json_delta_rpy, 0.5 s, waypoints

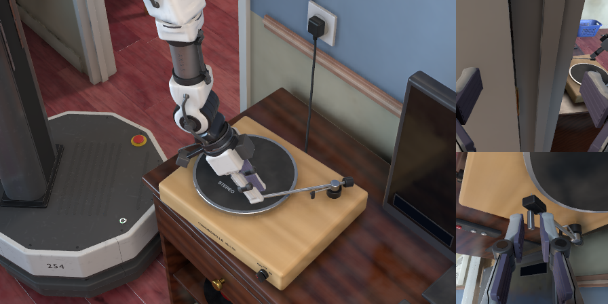R 555 -486 135, 48 -10 -87, 11 99 -5, 17. L 479 206 457, 61 -79 -7, -79 -61 -2, 96. Camera 592 -1406 1254, -6 67 -74, 100 7 -3

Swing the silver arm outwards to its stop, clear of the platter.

{"right": {"position": {"x": 22.6, "y": -38.6, "z": 0.0}, "rotation": {"roll": 0.1, "pitch": 0.0, "yaw": 0.1}}, "left": {"position": {"x": 0.2, "y": 0.5, "z": -0.4}}}
